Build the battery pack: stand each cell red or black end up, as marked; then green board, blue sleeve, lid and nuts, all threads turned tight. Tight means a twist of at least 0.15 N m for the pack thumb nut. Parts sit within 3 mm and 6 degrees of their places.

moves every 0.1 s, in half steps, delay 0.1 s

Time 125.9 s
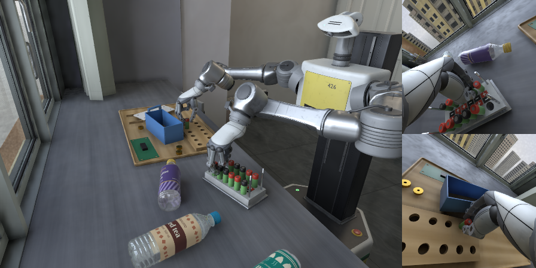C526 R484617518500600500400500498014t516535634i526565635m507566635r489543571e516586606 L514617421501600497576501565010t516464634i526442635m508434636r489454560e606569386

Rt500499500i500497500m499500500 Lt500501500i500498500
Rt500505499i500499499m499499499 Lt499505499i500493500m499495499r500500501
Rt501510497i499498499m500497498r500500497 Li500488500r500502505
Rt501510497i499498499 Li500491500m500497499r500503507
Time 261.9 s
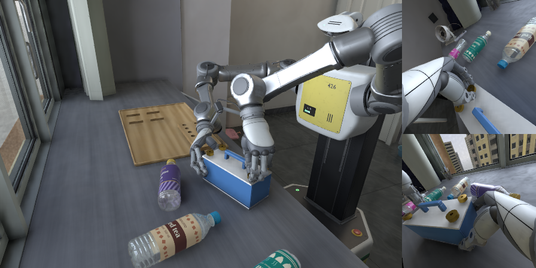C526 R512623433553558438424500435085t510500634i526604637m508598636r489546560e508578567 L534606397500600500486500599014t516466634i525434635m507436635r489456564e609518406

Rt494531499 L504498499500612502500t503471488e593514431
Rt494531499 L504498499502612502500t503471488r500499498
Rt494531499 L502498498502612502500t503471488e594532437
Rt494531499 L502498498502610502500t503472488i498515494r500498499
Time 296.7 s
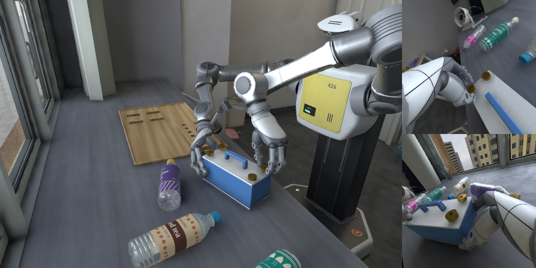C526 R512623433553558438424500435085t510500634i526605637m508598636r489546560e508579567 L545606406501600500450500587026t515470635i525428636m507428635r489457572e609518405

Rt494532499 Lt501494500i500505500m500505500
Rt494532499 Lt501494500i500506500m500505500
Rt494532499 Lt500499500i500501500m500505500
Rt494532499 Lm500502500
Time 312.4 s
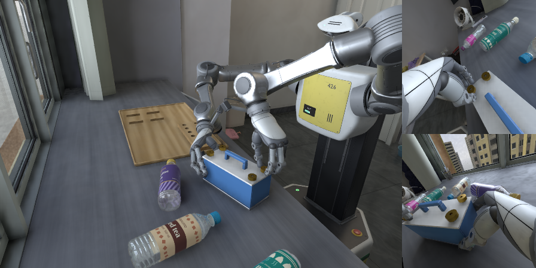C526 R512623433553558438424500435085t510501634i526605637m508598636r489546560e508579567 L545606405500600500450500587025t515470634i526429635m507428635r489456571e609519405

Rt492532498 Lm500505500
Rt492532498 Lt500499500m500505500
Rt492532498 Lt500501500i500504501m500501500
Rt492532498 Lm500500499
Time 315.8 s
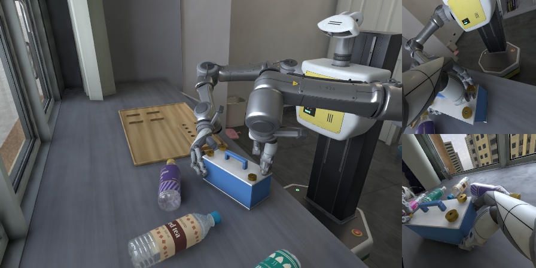C526 R512623432553558438424500435085t510501634i527605637m508598636r489546560e508579567 L545606405499600500463500407015t516465634i526435636m508433635r489453560e618552382

Rt493532498i499494501 Lt499485495
Rt493532498 Lt499485495
Rt493532498 Lt499485495i498509497
Rt493532498 Lt499491497i499505498m500505498
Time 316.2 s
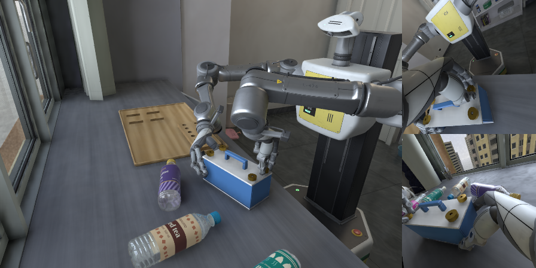C526 R512623432553558438424500435084t510501634i526604637m508598636r489546560e508579567 L545606405500600501445501416015t516466634i526436636m507433635r489453560e613552384

Rt493532498 L500496500t500499500i500501500m500501500
Rt493532498 L500490500t500501500i500499500m500499500
Rt493532498 L502480502
Rt493532498 L502476502498482500500t500501500i499500500m500500499
Rt493532498 L502486500498440500500i500499500m500499500e540486483
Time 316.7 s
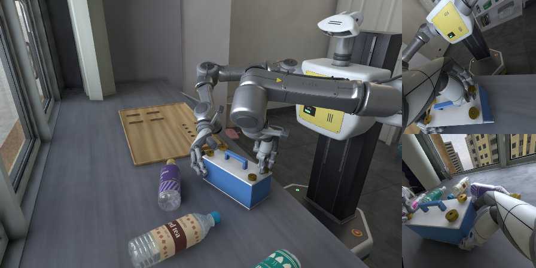C526 R512623432553558438424500435084t510501634i526604637m508598636r489546560e508578567 L544605405500600501445501416018t516467634i527434636m507432635r489453560e613551384

Rt493532498 L504496499500408500500t499504500i500494500m500496500r500502505e571484469
Rt493532498 L504498499502396502500t500503500m500497500r500503507
Rt493532498 L504496501502394502500i499496499r500503507e595476472
Rt493532498 L504498501500396502500r500501505
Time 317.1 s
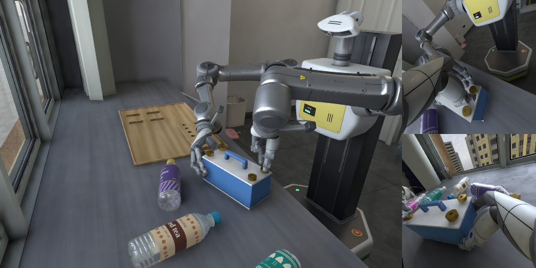C526 R512623432553558438424500435084t510501634i526604637m508598636r489546560e508578567 L544603405501600499499499400024t515470634i526429636m507429635r489455565e626547379

Rt493532498 L504496503500396502500r500500504e589464491
Rt493532498 L504498503500394502500
Rt493532498 L504498503500400502500e566452509
Rt493532498i501495501 L504498503499412504500i500501500e546446517
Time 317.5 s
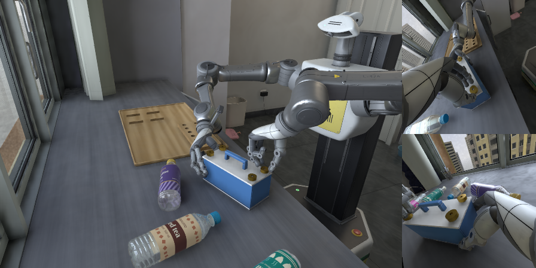C526 R512623432553558438424500435084t510501634i526604637m508599636r489546560e508578567 L545603404502600499569498428025t515470634i525428635m507428635r489456571e645539377

Rt493532498 L503496505499420504500
Rt492532498 L503498507500422502500
Rt492532498 L503500507500424502500e502496502
Rt492532498 L501498506499422504500e491516492
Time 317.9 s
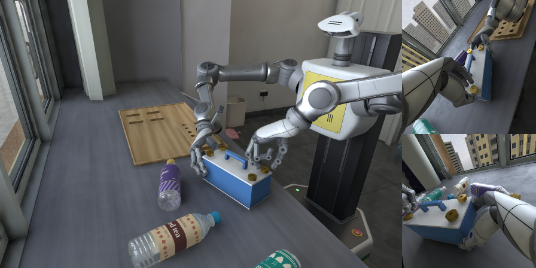C526 R512623432553558438424500435084t510501634i526604637m508599636r489546560e508579567 L545603404502600500598498482025t515470634i525429635m507428635r489456571e653530380

Rt492532498 L501498504500412502500
Rt493532498 L501498504500400502500
Rt493532498 L499498504498396502500e422476525
Rt493532498 L499498504498396500500
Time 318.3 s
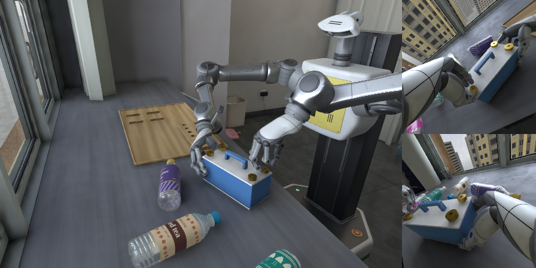C526 R512623432553558438424500435084t510501634i527604637m508599636r489546560e508578567 L545603405500600501589499545025t515470634i525429635m507428635r489456571e648531380

Rt493532498 L499498504498396498500e399464549
Rt493532498 L499498504498394498500
Rt493532498 L502498502498394498500
Rt493532498 L502498502498396498500e403474567
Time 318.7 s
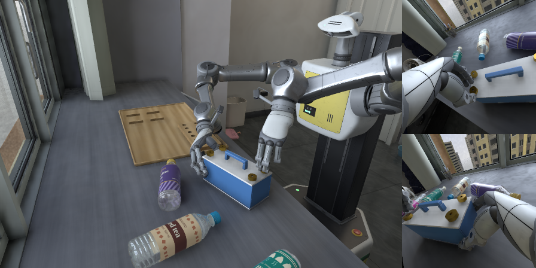C526 R512623432553557438424500435084t510501634i527604637m508599636r489546560e508579567 L545603405499600501533499594025t515470634i525429635m507428635r489456571e630524389

Rt493532498 L502498502498396498500
Rt493532498i500496501 L501498504498402498500e419492559
Rt493532498 L501512504499438496500
Rt493532498 L504520503499476496500
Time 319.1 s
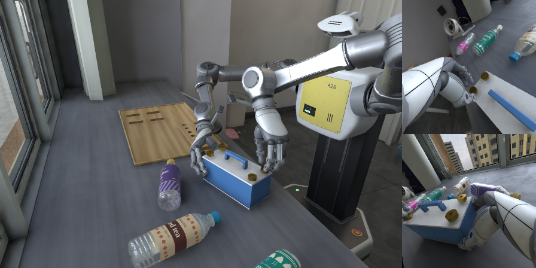C526 R512623432553557438424500435084t510501634i527604637m508599636r489546560e508579567 L544603405499600500459499591025t515470634i525429635m507428635r489456571e613520401

Rt493532499 L504516501500496498500
Rt493532499
Rt493532499
Rt493532498
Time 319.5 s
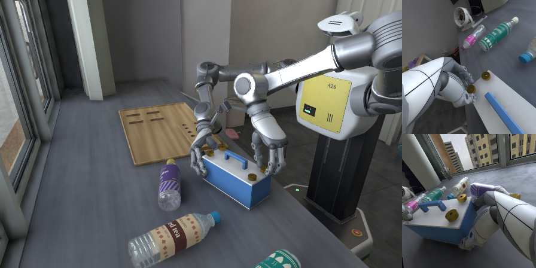C526 R512623433553557438424500435085t510501634i527605637m508599636r489546560e508578567 L545606405500600500450500587025t515470634i525429635m507428635r489456571e609521403

Rt493532498i499494501 Lt500499500m500501500
Rt493532498 Lt501496500i500503500m500504500
Rt493532498
Rt493532498m500479496 Lt501496500i500504500m500504500
Rt493532498 Lt500501500i500504500m500504500
Rt493532498 Li500499500m500505500
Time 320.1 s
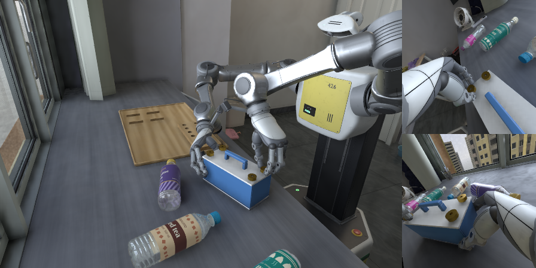C526 R512623433553558438424500435084t510501634i526604637m508599636r489546560e508578567 L545606405500600500450500587018t516467634i526432635m507433635r489456571e609521403

Rt493532499m499479497 Lt500494498i499502499m499502499
Rt493532498 Lt502481495i499507498m499507497r500500498
Rt493532498 Lt502478493i499510497m499509495r500500497
Rt493532498 Lt502480494r500500497
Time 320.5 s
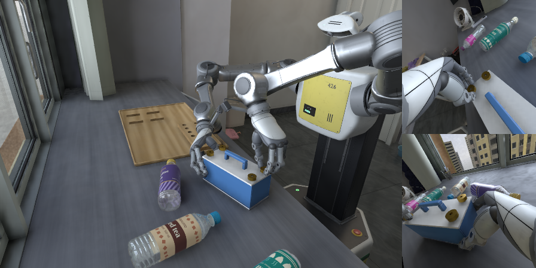C526 R512623433553558438424500435084t510501634i526604637m508599636r489546560e508578567 L545606405500600500450500587015t516465634i526433635m507434635r489456570e609521403

Rt493532499 L502498500500506500500t501480494i498511497m500510496r500500497
Rt493532498 L502498500500542500500t501480493m500509496r500500497
Rt493532498 L502498498500582500500t501481493r500500497
Rt493532498i500496501 L504498499502602500500t501479493i498511496m499510496r500499497e571506451
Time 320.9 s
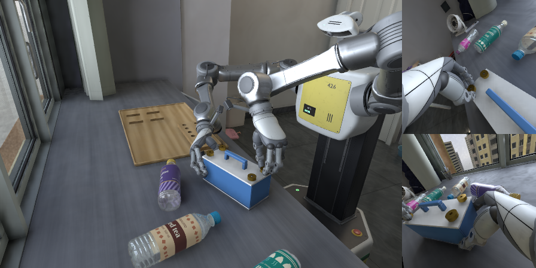C526 R512623433553557438424500435084t510501634i526604637m508599636r489546560e508578567 L544606405501600500469500595014t516465634i526433635m507435635r489456566e611521401

Rt493532498 L504500501502604502500t502476491i498513495m499511495r500499497
Rt492532498 L504500501502604502500t502473489i498514494m499512494r500499497
Rt492531499 L504498501502606500500t502472488i497514495m500513494r500499497e593530441
Rt492532499 L504498499502606500500t502472489
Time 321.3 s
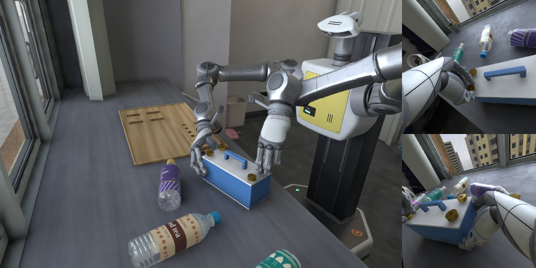C526 R512623433553558438424500435085t510501634i526605637m508599636r489546560e508579567 L545606405501600500544499590013t516464633i526434635m505435634r489455562e628524390

Rt492532498 L504498499502606502500t502473489i497514495r500499499e590534457
Rt492532498 L504498499502606502500t502473489
Rt492532498 L502498500502604502500t501473489
Rt492532498 L502498500502594502500t501473489i497515494e536508493
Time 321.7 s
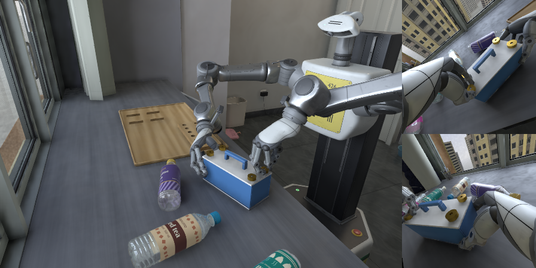C526 R512623432553558438424500435085t510501634i526605637m508599636r489546560e508578567 L545606405501600499594499533013t516464633i526433635m506435635r489454560e647530381

Rt492532498 L502498500502582500500t501473489
Rt492532498i501495501 L502498500502576500500t501473489i497516494m500512494e496506497
Rt492532498 L500498502502576500500t501474489e487538483
Rt492532498 L500498502500578500500t501474489e477566473
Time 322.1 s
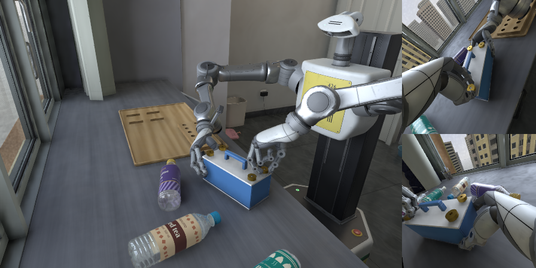C526 R512623433553558438424500435085t510501634i526605637m508599636r489546560e508578567 L545606404501600500596499474013t516464633i525432635m505436634r489454560e652531380

Rt492532498 L501498504500586500500t500473489i498518494m501510495e460574474
Rt492532498 L503498507500598498500t500474489m501507496
Rt492532498 L505498507500606498500t500474489i498520493m500504498
Rt493532498 L505498507500608498500t500475490i498522492m500501500e405544508
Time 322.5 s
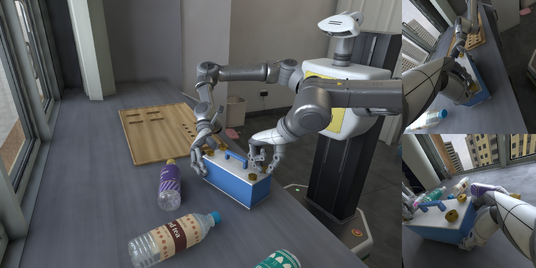C526 R512623432553558438424500435084t510500634i527604637m509598636r489546560e508578567 L544606404500600499561499421009t517462633i525430636m506444631r489454560e646544375

Rt493533498m498480497 L507500507500584498500t499476491m500504499
Rt493533498 L509500506501544496500t499476490i497524491
Rt493533498i499496501 Lt499475490
Rt493532498 Lt499474489m500501500
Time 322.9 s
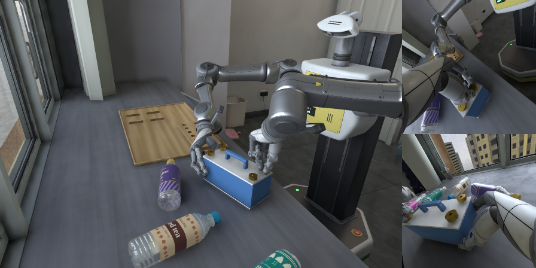C526 R512623432553557438424499435084t510501634i527604637m509598636r489546560e508579567 L544606404499600500518501402006t517462633i527431636m506448630r489454560e632550376

Rt493532499 Lt499474489
Rt493532499 Lt499487496i498512497
Rt493532499 L510500502t500501500i501500500
Rt493533498 Li500499500m500499500
Rt493533498 L510498502
Rt493533498 L508498502t500500499i499499499m500498500
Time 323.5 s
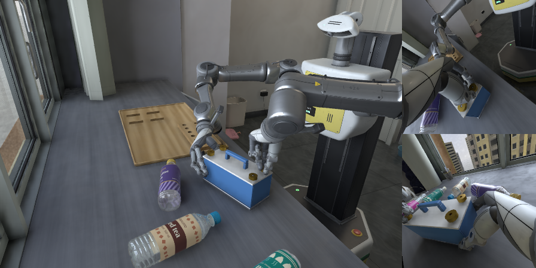C526 R512623432553557438424499435085t510500634i527604637m509598636r489546560e508579567 L544606405500600500517500402009t516464633i527429636m506448629r489454560e632550376

Rt494533499 Li500499500m500497501
Rt494532499 L507500504t499504500i500496500m501492502
Rt494532499 L507502504t499508501i500495500m501481504r500502505
Rt494533498 Lt499507501i499497499m502476506r500501506
Rt494533498 Li499501500m502473508r500501506
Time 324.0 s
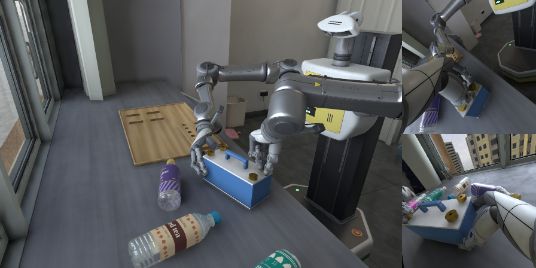C526 R512623432553558438424499435085t510500634i527605637m509598636r489546560e508579567 L544606404500600500517500401016t516468633i526425636m506445628r489454562e632550376

Rt494532499 Li500503500m502477507r500501506
Rt494532499 Li500503500m500498501
Rt494532499 Lm499507499r500501503
Rt494532498 Lm499509499
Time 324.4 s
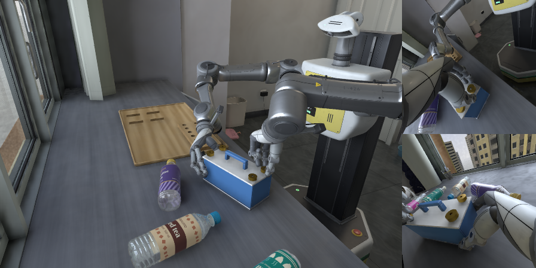C526 R512623432553558438424500435085t510501634i526605637m508599636r489546560e508578567 L545606405500600500517500401033t515472634i526426636m508418636r489456570e632550376

Rt494532498 Lr500500501
Rt494532498 L500498502m500502500
Rt494532499
Rt494532499
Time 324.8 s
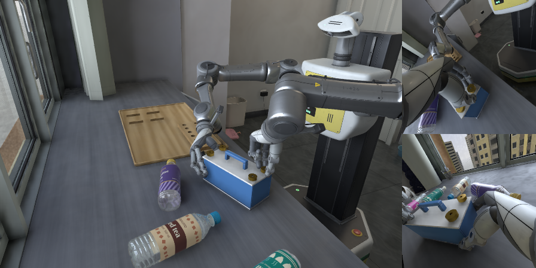C526 R512623432553558438424500435085t510501634i526605637m508599636r489546560e508578567 L545606405501600500517500401029t515472634i526427635m507427635r489456571e631551376

Rt494532499
Rt494532498
Rt494532498
Rt494532498 L505498505
Rt494532499 L507498505
Rt494532499 L505498505
Rt494532499
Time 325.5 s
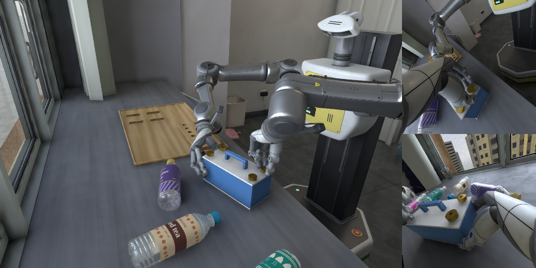C526 R512623432553558438424500435085t510501634i526605637m508599636r489546560e508578567 L545606405501600500517500401029t515472634i526427635m507427635r489456571e632550376

Rt494532498
Rt494532498
Rt494532498 Li500502500m500502500
Rt494532498 Lt501497501i500505500m500505500
Rt494532499 Li500505500m500505500
Rt494532499 Lt501496500i500505500m500505500
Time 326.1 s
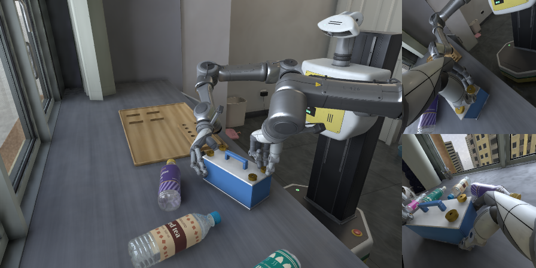C526 R512623432553557438424500435085t510501634i526605637m508599636r489546560e508578567 L545607405501600500517500401022t515470635i526431636m507431635r489456571e632550376

Rt494532499 Lt501495500i500505500m500505500
Rt494532498 Lt501495500i500506500m500503500
Rt494532498 Lt500499499i500502499m500501499
Rt494532498 Lt501484495i498508497m499508496r500500498
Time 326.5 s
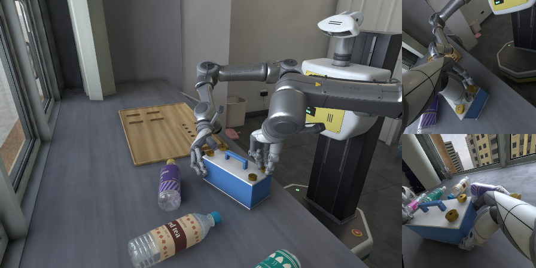C526 R512623432553557438424500435085t510501634i526605637m508599636r489546560e508578567 L545606405501600500517500401018t515468635i526435636m507433636r489456571e632550376

Rt494532498 Lt503469487i497514494m499515492r500500497
Rt494532499 Lt503470488m499515493r500500497
Rt494532499 L502496502500504500500t503470487i497515494m499515493r500500497
Rt494532499 L502496502500526500500t504467485i497517493m499517492r500500497
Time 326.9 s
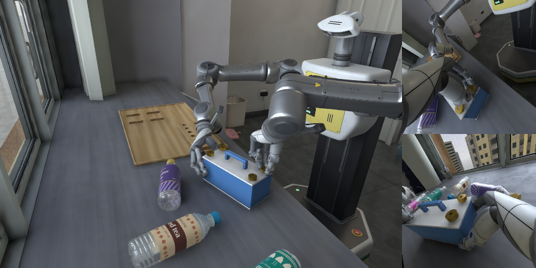C526 R512623432553558438424500435085t510501634i526605637m508598636r489546560e508578567 L545607405501600500517500401014t516465634i526435635m506434635r489456568e632551376

Rt494532498 L502496502500546500500t504463483i496519492m500519491r500500497e450512515
Rt494532498 L501496504500536500500t504462481i496520491m500520490r500500497
Rt494532498 L501496504500516500500t504463482r500499497
Rt494532498 Lt504462481r500499497
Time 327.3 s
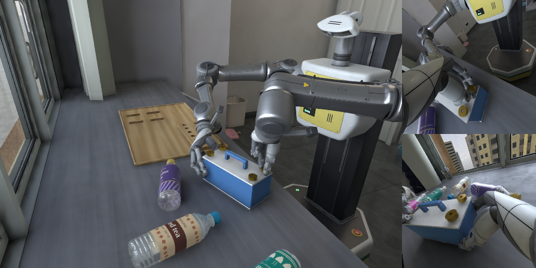C526 R512623432553557438424500435085t510501634i526605637m508598636r489546560e508578567 L545607405500600500494500400013t516465633i526436635m507435635r489456564e626552378

Rt494532499 Lt504462481m499519490r500499497
Rt494532499 L504496503498504500500t504462481r500499498
Rt494532499 L502496502500524500500t504463481
Rt494532498 L501496504500542500500t503463482r500498499
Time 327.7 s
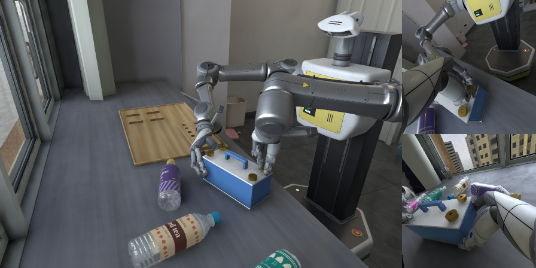C526 R512623432553558438424500435085t510500634i526605637m508598636r489546560e508578567 L545607405500600500490500400011t516463633i526436635m503436634r489455561e625552378

Rt494532498 L501496504500532500500t503463482
Rt494532498 Lt503463482
Rt494532499 L501496504t503463482
Rt494532499 Lt503463481
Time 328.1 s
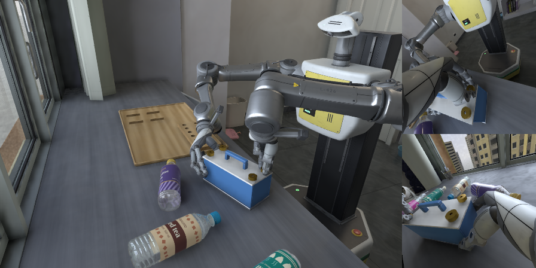C526 R512623432553558438424500435085t510500634i526605637m508598636r489546560e508578567 L545607405501600500473501404011t516464633i526436635m502437634r489453560e620554380

Rt494532499 L501496504500506500500t502463481
Rt494532499 L501496504500526500500t502463482e471500515
Rt494532498 L501496504500544500500t502464482
Rt494533498 L501496506498534500500t501464482i496521491
Rt494532498 Lt501464482m503518490
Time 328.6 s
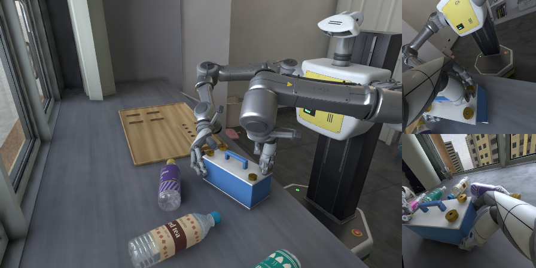C526 R512623432553558438424500435085t510500634i526605637m508598636r489546560e508578567 L545607405501600501459501409011t516463633i526436635m502437634r489453560e617554382

Rt494532499 Lt501464482
Rt494532499 Lt501464482
Rt494532499 Lt500472488i496516494m503515492
Rt494532498 Lt500490497i498505498m501505498
Rt494533498 Lt500501500i500499500m499500500
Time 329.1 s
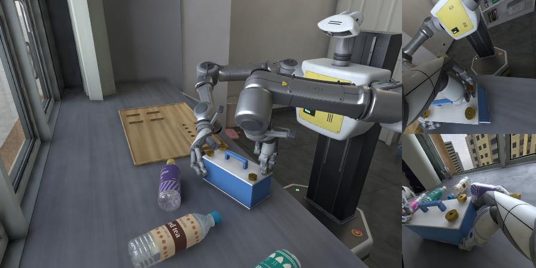C526 R512623432553558438424500435085t510500634i526605637m508598636r489546560e508578567 L545607405501600500454500411011t516464633i527436635m502437634r489453560e615554382

Rt494532499 Lm500499500
Rt494532499 L502496502m500499500
Rt494532499 Lt500499500i500499500m500498500
Rt494532498 Lt500501499i500497500m500497500
Rt494532498 Lt499505500i500493500m500492500r500502503
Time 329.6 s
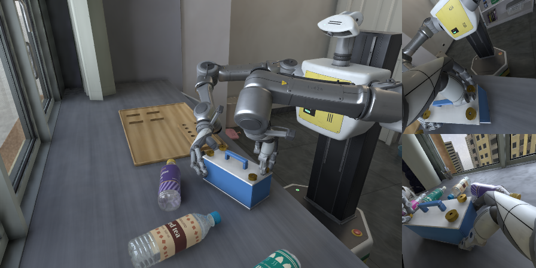C526 R512623432553557438424500435085t510500634i526605637m508598636r489546560e508578567 L545606405501600500453500412017t516467634i527434635m502435635r489453560e615554382

Rt494532498 Lt499505500i499494500m503492500r500503507
Rt494532499 Lm504495500r500503507
Rt494532499 Lt500501500r500501506
Rt494532499 L502496502r500500504
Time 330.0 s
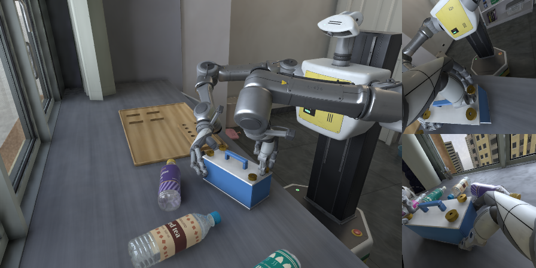C526 R512623432553557438424500435085t510501634i526605637m508598636r489546560e508578567 L545606405501600500453500412029t515472634i526427635m504427635r489456566e615554382

Rt494532498 L502492502m501501500r500500503
Rt494532498 L500478500500498502500t500499501m501501501
Rt494532498 L498466498500492502500
Rt494532498 L495468495500480500500r500500501
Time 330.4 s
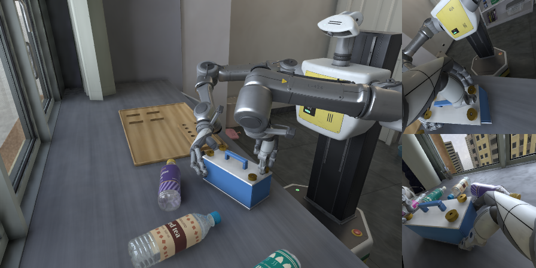C526 R512623432553557438424500435085t510501634i526605637m508598636r489546560e508578567 L545605405501600500453500412028t515472634i526427635m506427635r489456571e615553383

Rt493532499 L490478490500470500500
Rt493532499 L486488487500466500500e506490501
Rt493532499 L486492487500466500500
Rt493532498 L488494489500466502500
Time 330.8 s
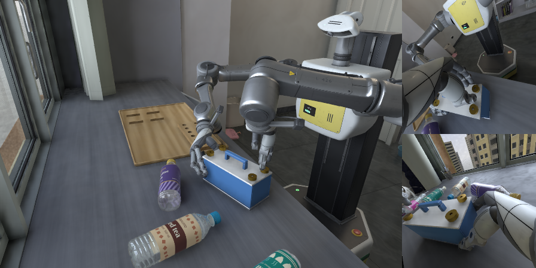C526 R512623432553557438424500435085t510500634i526605637m508598636r489546560e508578567 L543600403501600500471500404028t515471635i526427635m507428636r489456571e617551382

Rt493532498 L488494487500466502500
Rt493532498 L488494487500464502500
Rt493532498 L486494489500464502500
Rt493532498 L486496489500466502500
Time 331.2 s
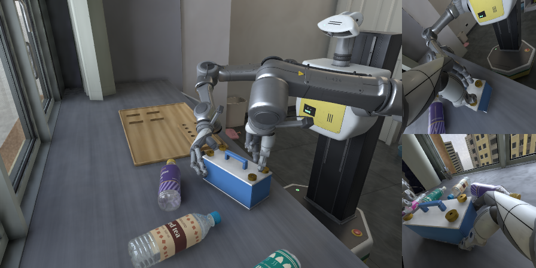C526 R512623432553557438424500435085t510501634i526605637m508598636r489546560e508578567 L539599400500600500497500400028t515471635i526427635m507428636r489456571e621550381

Rt493532498 L486502489500466502500
Rt493532499 L488514489500468500500e509502496
Rt493532499 L490524490500472500500e509504496
Rt493532498 L495530495500484502500e505512495
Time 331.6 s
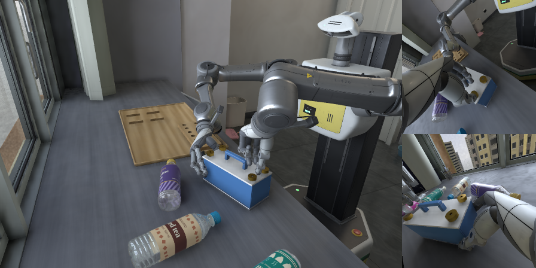C526 R512623432553557438424500435085t510501634i526605637m508598636r489546560e508578567 L536600397500600500522500402028t515471635i526427635m507428636r489456571e624549379

Rt493532498 L500530500500494502500e501516496
Rt493532498 L502518502e496512499
Rt493532498 Le493502503
Rt493532498
